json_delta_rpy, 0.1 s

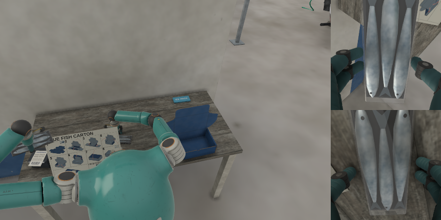R 535 -42 16, 0 -1 -100, 90 -43 1, 91, tips 0 -55 145, 12 53 146, -12 53 146. L 383 403 365, 47 22 -85, -85 -16 -51, 69, tips 0 46 145, 12 -41 146, -12 -40 146. Base. Camera -497 37 1236, 67 -29 -69, -39 -92 2

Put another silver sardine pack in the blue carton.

{"right": {"grip": 0.66, "index": {"index_x": 0.0, "index_y": -1.6, "index_z": 0.0}, "middle": {"middle_x": 0.0, "middle_y": -1.6, "middle_z": 0.0}}, "left": {"grip": 0.43}}
